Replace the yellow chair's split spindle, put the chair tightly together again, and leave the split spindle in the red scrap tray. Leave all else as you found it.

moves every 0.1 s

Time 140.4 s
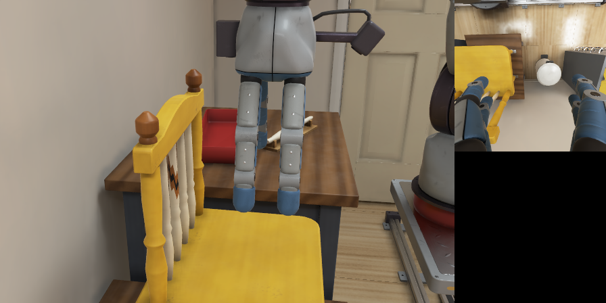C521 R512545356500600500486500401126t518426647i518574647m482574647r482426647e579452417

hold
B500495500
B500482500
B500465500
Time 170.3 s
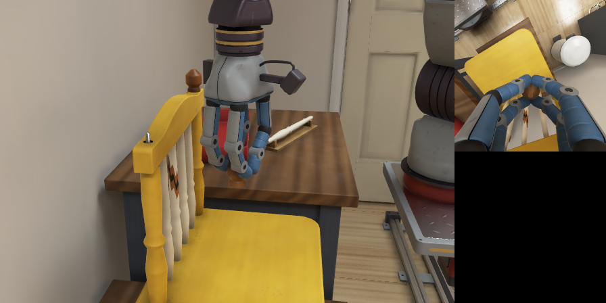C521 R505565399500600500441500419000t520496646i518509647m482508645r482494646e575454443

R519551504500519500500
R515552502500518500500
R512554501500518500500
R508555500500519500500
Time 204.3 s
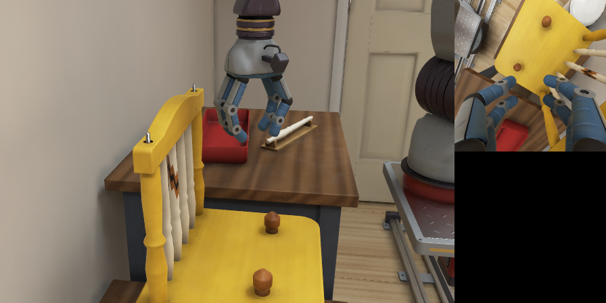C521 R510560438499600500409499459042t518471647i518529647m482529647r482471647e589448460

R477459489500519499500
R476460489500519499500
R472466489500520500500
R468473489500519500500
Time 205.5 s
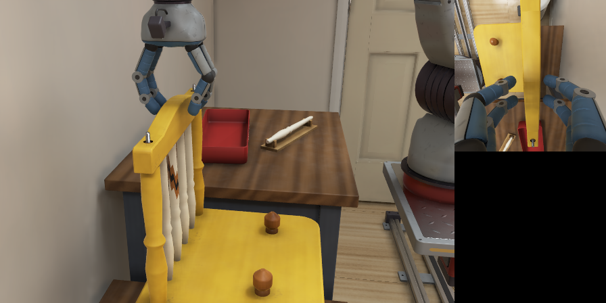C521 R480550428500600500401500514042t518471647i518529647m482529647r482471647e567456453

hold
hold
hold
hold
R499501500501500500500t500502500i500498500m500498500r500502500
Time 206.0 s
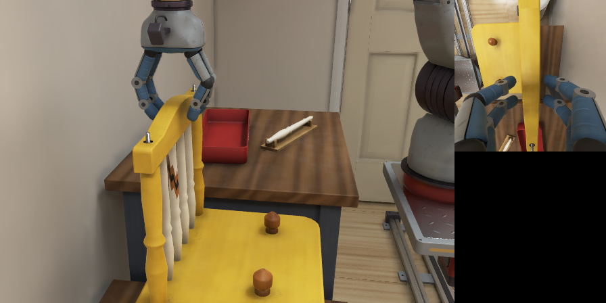C521 R480551428500600499401500514042t518471647i518529647m482529647r482471647e566456453

R499501499t500505500i500495500m500495500r500505500
R499501498m500495500r500505500
R500500499t500505500i500495500m500495500r500505500
Rt500505500i500495500m500495500r500505500
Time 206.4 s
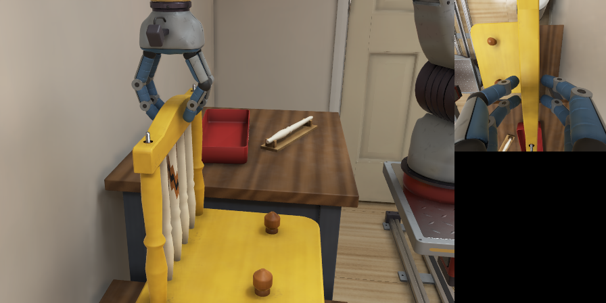C521 R480552428500600500401500514033t518475647i518525647m482525647r482475647e566456453

Rt500505500i500495500m500495500r500505500
Rt500505500i500495500m500495500r500505500
Rt500505500i500495500m500495500r500505500
Rt500501499i500498499m500498499r500502499
Rt500511496i500484494m500484494r500516494
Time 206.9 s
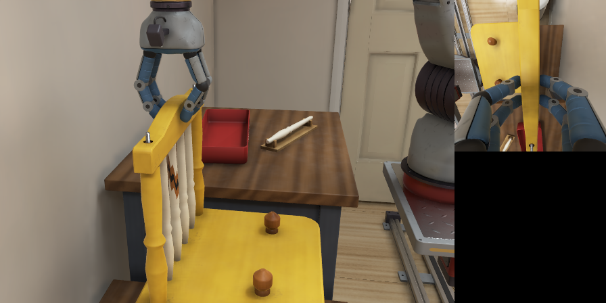C521 R480552428500600500401500514023t518481647i518520647m482520647r482481647e566456453

Rt500521490i500471485m500470485r500529485
R500499500t500527487i500463479m500462479r500537479
R500494500
R500487500t500525487i500464480m500464480
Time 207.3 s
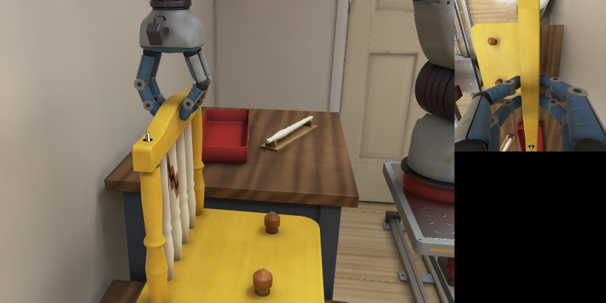C521 R480550428500600500401500514019t518483646i518518646m482518646r482482646e566456453

R500477500
R501468500
R506466499
R513472498
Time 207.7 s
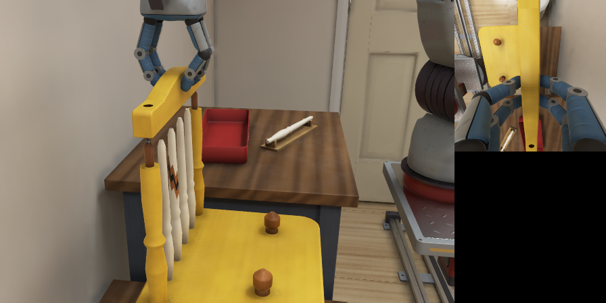C521 R481538428500600500401500514019t518483646i518518646m482518646r482483646e570454454

R527489496
R539507494
R540526494500500499500
R533539495
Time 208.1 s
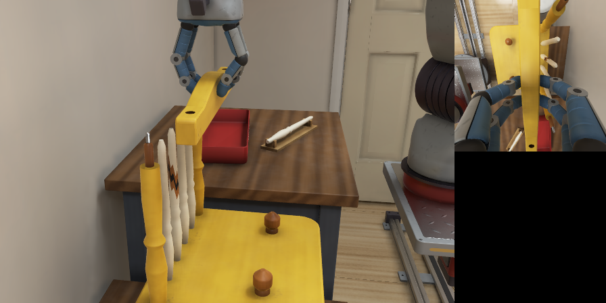C521 R496544425500600500401500514019t518483646i518518646m482518646r482483646e580450455

R525549496
R520552497
R514555498
R510555499
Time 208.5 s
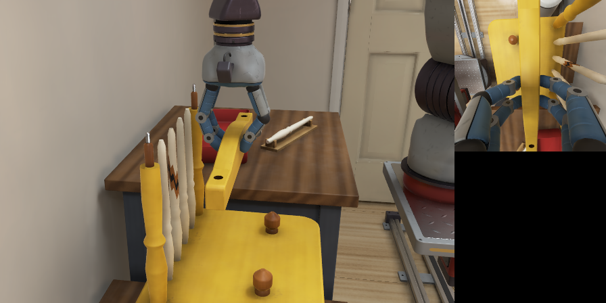C521 R503566424500600500401500514019t518483646i518518646m482518646r482483646e579451454

R506556500
R503556500
R501557500
R500555500
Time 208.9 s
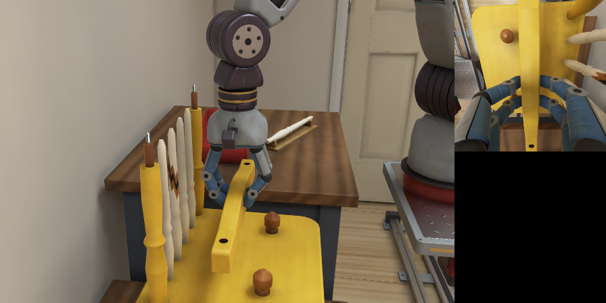C521 R505590424501600500401501514019t518483646i518518646m482518646r482483646e567456449

R499549500
R500540500
R500527500
R500517500
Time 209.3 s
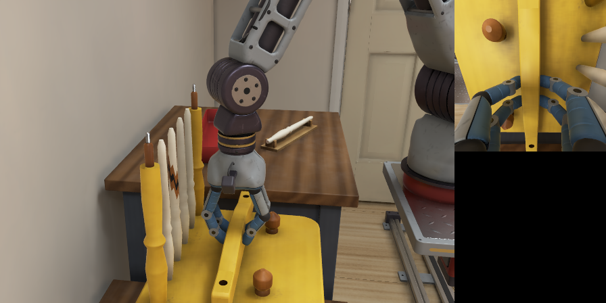C521 R505604424501600500401500514019t518483646i518518646m482518646r482483646e556463444

R500510500
R500507500t500519492i500472487m500471487r500528487
Rt500507498i500490497m500490497r500510497
R500502500t500499500i500500501m500500501r500500501
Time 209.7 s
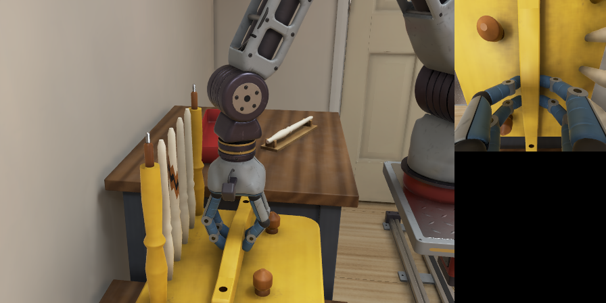C521 R505607424500600500401500514020t518482646i518519646m482518646r482482646e554465443

Ri500501500m500501500r500499500
hold
Rt500500499i500500499m500500499r500500499
Rt500498499i500502499m500502499r500498499
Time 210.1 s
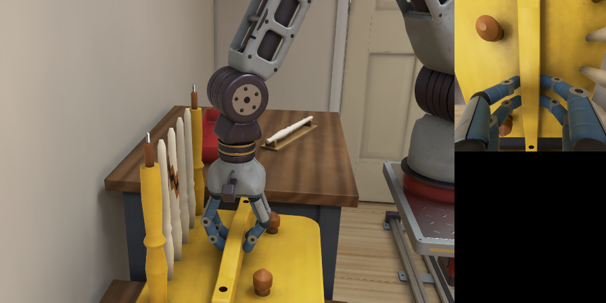C521 R505607424500600500401500514024t518480646i518521646m482520646r482480646e553465443

Rt500493500i500507500m500507500r500493500
Rt500490500i500510500m500510500r500491500
Rt500493501i500507501m500507501
Rm500503500
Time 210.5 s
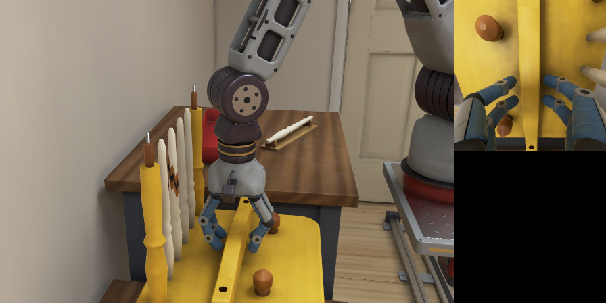C521 R505607424500600500401500514042t518471646i518529646m482529647r482471646e553465443

Ri500500501r500499500
hold
Ri500499500
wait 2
R500493500
R500485500500501501500t500501500i500498500m500499500r500501500
R500478500499502502500t500505500i500495500m500496500r500504500
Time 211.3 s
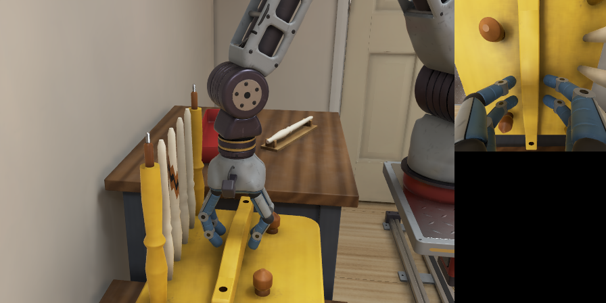C521 R505605424500600500401500514042t518471646i518529647m482529646r482471646e555464444

R500476499497504504500i500495500
R500479496494508508500t500505500i500496500m500496500r500504500
R499485493492511511500i500495499m500496500r500503500
R499489491490512512500t500511497i500484495m500484496r500515496
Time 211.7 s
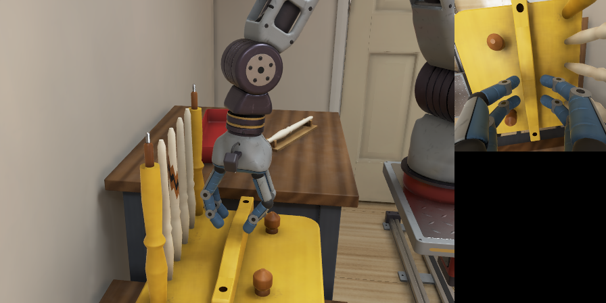C521 R504596422489599493403491525030t518477646i518523647m482524646r482476646e564458448

R498491489490512512500t501500500i500501500m500499500r500501500
R497492490491512513500t500497501i500504501r500498501
R495493491492512513500m500507502
R495493492492513514500
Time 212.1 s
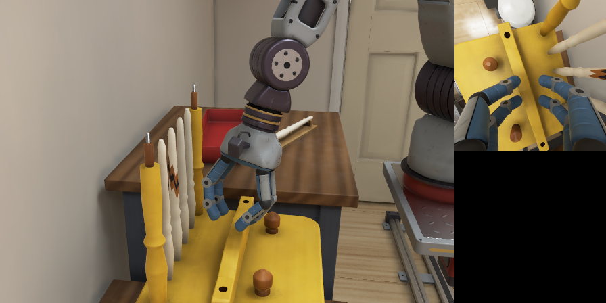C521 R502592418470594484412479543028t518477647i518522646m482522646r482478646e570455449

R494495491492513514500
R495496488491513513500
R495496486491513513500
R495496488491513513500
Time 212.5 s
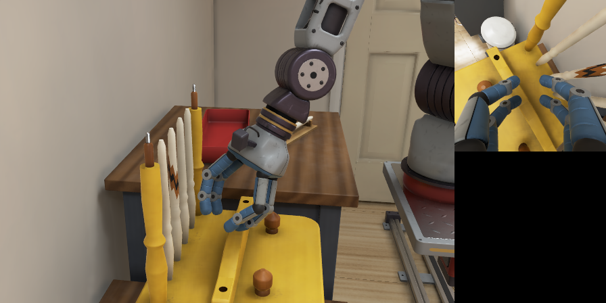C521 R499590413450584480427470561029t518477647i518522646m482523647r482477646e572454447

R494497492492513513500
R494498494493513513500
R494499495493513513500
R494499496493513513500
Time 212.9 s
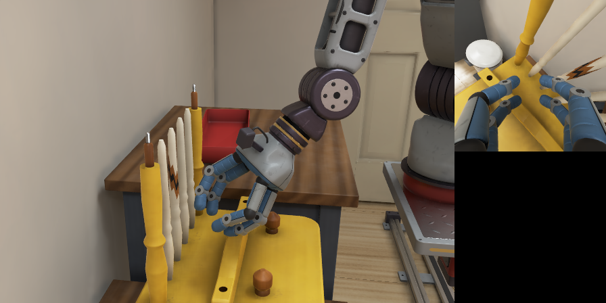C521 R496589411432571483446466577030t518477647i518522646m482523647r482477646e571456441

R494499496492513514500
R495499497492513514500
R495499498492513514500
R496499500492512514500
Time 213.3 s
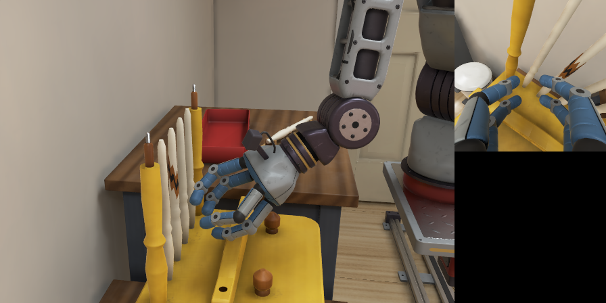C521 R494587410417555490468467589030t518477647i518522646m482523647r482477646e566461432

R496499502492512515500
R496499503492511515500
R497499504492511515500
R497498506492510515500
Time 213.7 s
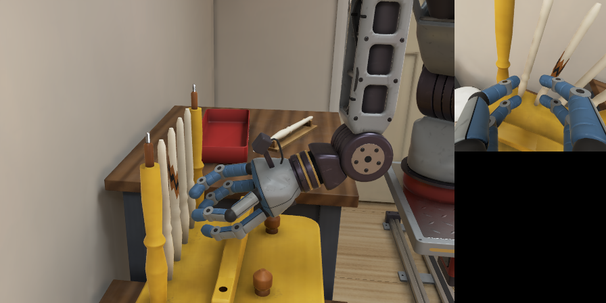C521 R492586411407536498488474596030t518477647i518522646m482523647r482477646e560470421

R497498507491510516500
R496499509490509516500
R497499510490509516500
R497499512490508515500
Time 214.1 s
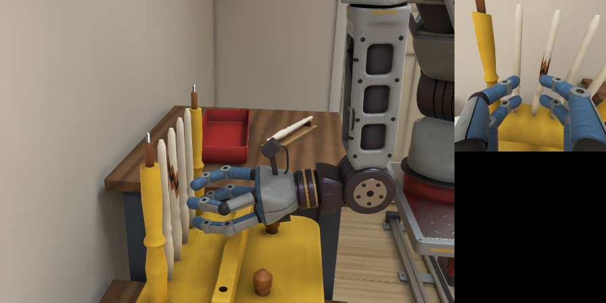C521 R490585415401515508506487599030t518477647i518522646m482523647r482477646e554480411

R498499512491507514500
R498500511493505511500
R498500507496503508500
R499500504498502504500
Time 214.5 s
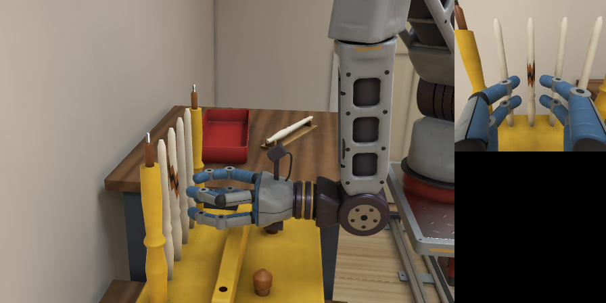C521 R490584419401501514514499599030t518477647i518522646m482523647r482477646e548489407

hold
hold
hold
R497500500
R494500500
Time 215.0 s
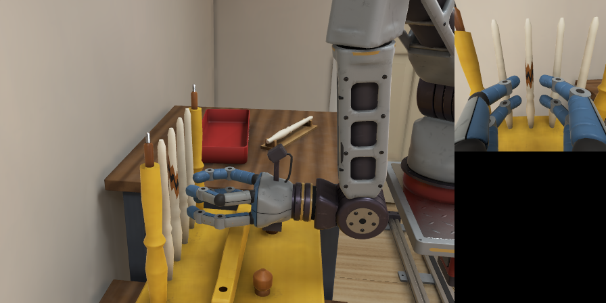C521 R489584419401500515515500599030t518477647i518522646m482523647r482477646e548489407

R490499501
R487499502t500502500i500499500m500498500r500501500
R484499502t500505500i500496500m500495500r500504500
R485500501500499500500
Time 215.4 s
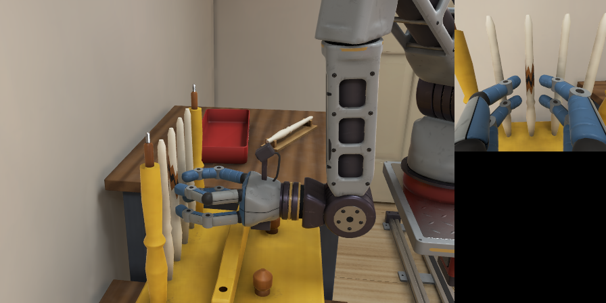C521 R485584420401500515515500599028t518478647i518522646m482522647r482478646e546489410

R488500501t500502499i500498499m500498499
R493500501t500506497i500491497m500491497r500509497
Rt500501500i500501500m500499500r500500501
R499500500t500504499i500495499m500494499r500506498
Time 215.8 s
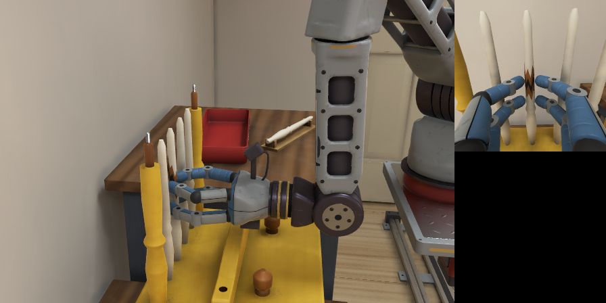C521 R481584420401500514514500599015t518484645i518515645m482516645r482484646e544489412

Rt500508498i500490497m500488496r500512496
Rt500512495i500483493m500482492r500518492
Rt500510496i500486494r500516493
R500498500i500487495
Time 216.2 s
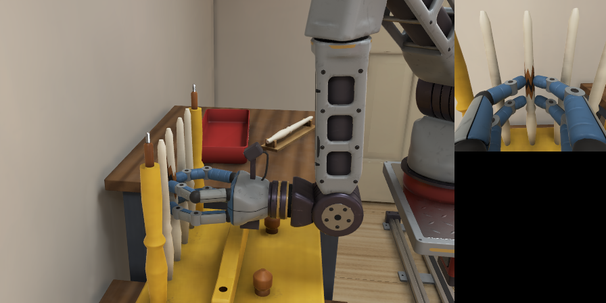C521 R481584420401500514514500599009t518487645i518512644m482514645r482486645e544489412

R500495500m500484493
R500490500i500488495
R500485500
R503481500
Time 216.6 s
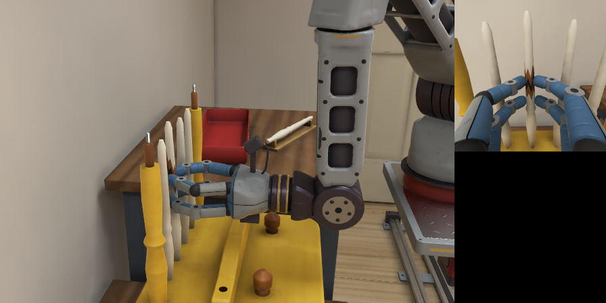C521 R481580420401500514514500599009t518487645i518512644m482514645r482486645e546485414

R508481499
R516483499500501500500
R523486501499503500500
R524485507499507500500
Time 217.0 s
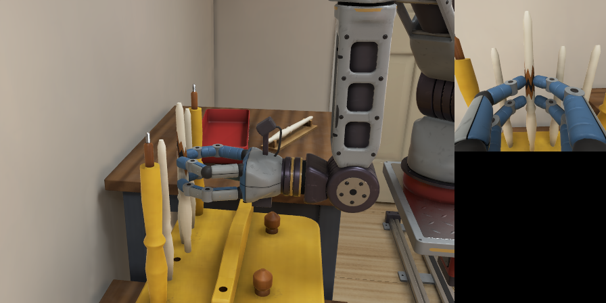C521 R487573420401500516516500599009t518487645i518512644m482514645r482486645e553478415

R519480517498513500500
R515477526497517499500
R513478531495518498500
R512482533494518497500
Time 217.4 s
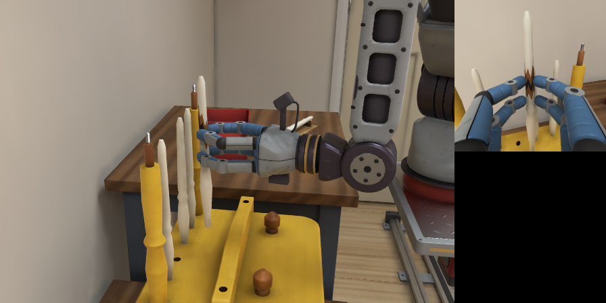C521 R494565430407502535535504593009t518487645i518512644m482514645r482486645e563469419

R512485535493519497500
R512489536492518496500
R511492537490517495500
R510495538489516494500
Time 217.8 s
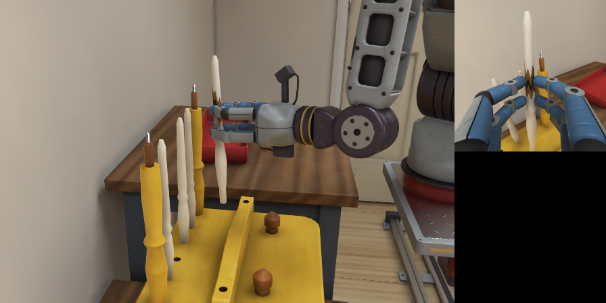C521 R499560446419513557558511581009t518487645i518512644m482514645r482486645e570461429

R509498538489515495500
R508500539488514495500
R506502540486514495500
R503503542485513496500
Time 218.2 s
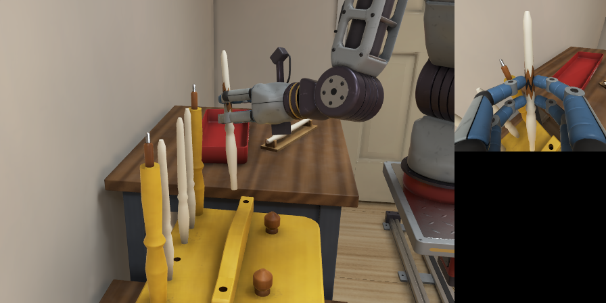C521 R502560463433529568574519564009t518487645i518512644m482514645r482486645e575454441

R500505543484511497500
R498505546484510498500
R495504549483509499500
R492504552482507500500
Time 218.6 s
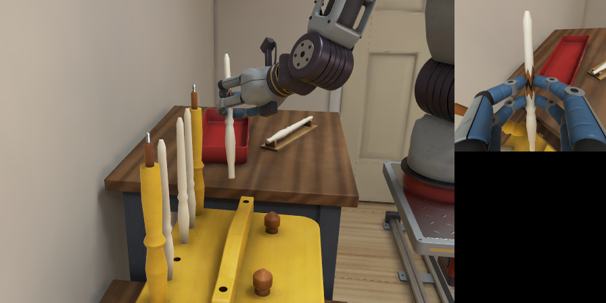C521 R502563482445548568583529547009t518487645i518512644m482514645r482486645e580450455

R491504554482506502500
R490505555483504502500
R489505556484502502500
R489503555484500503500
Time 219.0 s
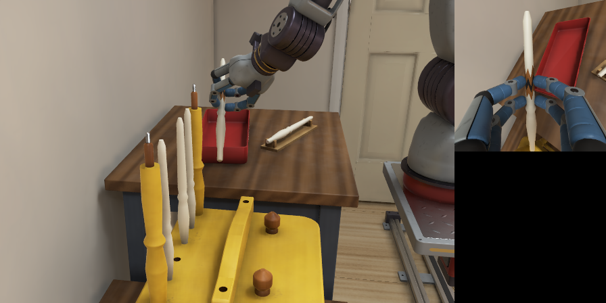C521 R498566504448562558585541533009t518487645i518512644m482514645r482486645e585449467

R489504554484498503500
R493507552483497501500
R500512551483498497500
R506514548483498494500
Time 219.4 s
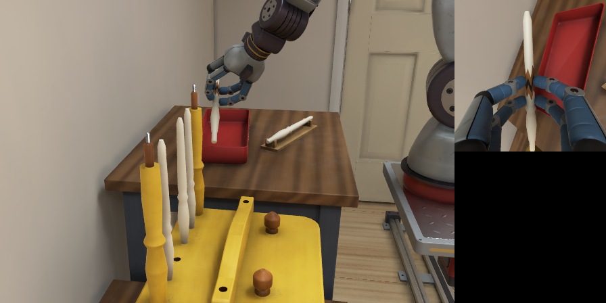C521 R495569525446574540584549524009t518487645i518512644m482514645r482486645e584449477

R509517543484498491500
R508517536484497490500
R506517529484497490500
R507517525485499488500
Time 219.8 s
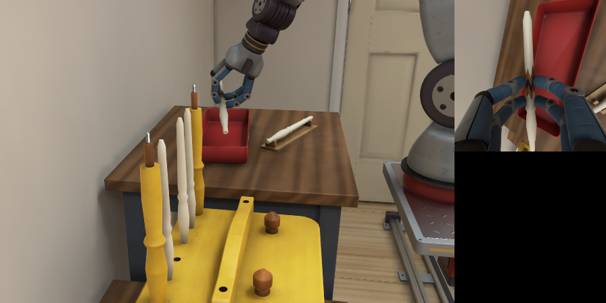C521 R498576540456588519589542516009t518487645i518512644m482514645r482486645e579453489

R510517523489501485500
R509516521491501483500
R504515518492502482500
R498514515493502482500
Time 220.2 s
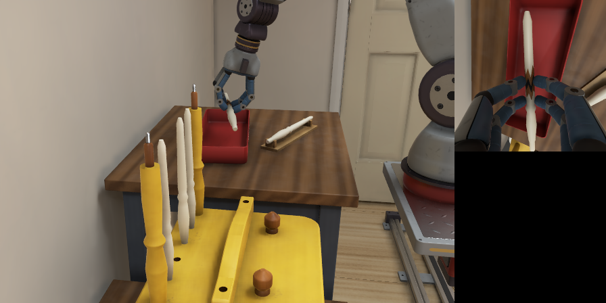C521 R502583548474596507596525511009t518487645i518512644m482514645r482486645e570459499

R492512511494502483500
R489510507496502485500
R489507503499502489500
R493503500500502494500
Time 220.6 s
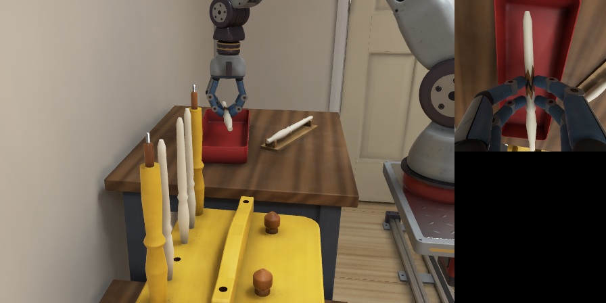C521 R499588552497600500600503507009t518487645i518512644m482514645r482486645e560467505

hold
hold
hold
R499500500
R499501500
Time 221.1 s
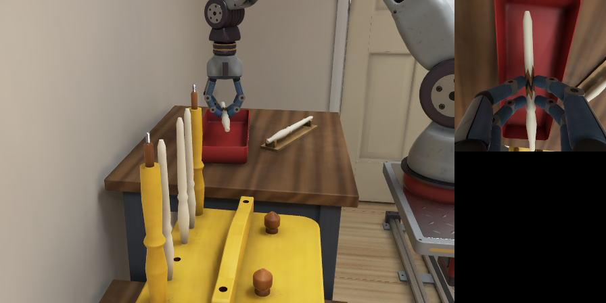C521 R498588552500600500600500505009t518487645i518512644m482514645r482486645e558468505

R499505500
R500511501
R499521503
R499529504
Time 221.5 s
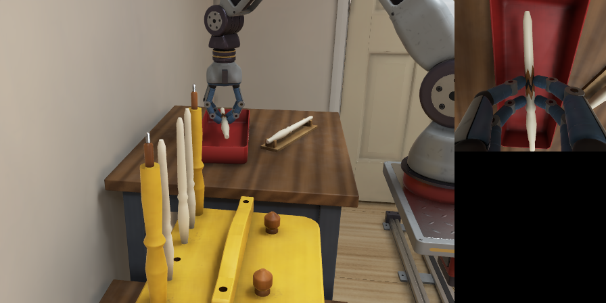C521 R498594553500600500600500505009t518487645i518512644m482514645r482486645e556470507

R499530504
R499524503
R499516501
R500510500t500507497i500490496m500488495r500511496
